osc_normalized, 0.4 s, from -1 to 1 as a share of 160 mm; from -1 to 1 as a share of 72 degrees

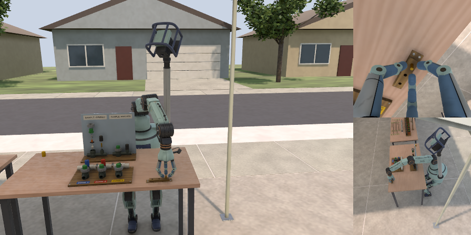R 639 156 38, 0 0 -100, 100 -1 0, 26, tips 0 -21 146, 18 10 146, -18 11 146. Base. Camera 2027 84 685, -97 9 -23, 10 100 -1

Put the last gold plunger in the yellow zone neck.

[-0.001, 0.000, -0.033, 0.000, 0.000, 0.000, 0.74, 0.000, 0.036, -0.005, -0.035, -0.020, -0.008, 0.035, -0.020, -0.008, 0.000, 0.000, 0.000]
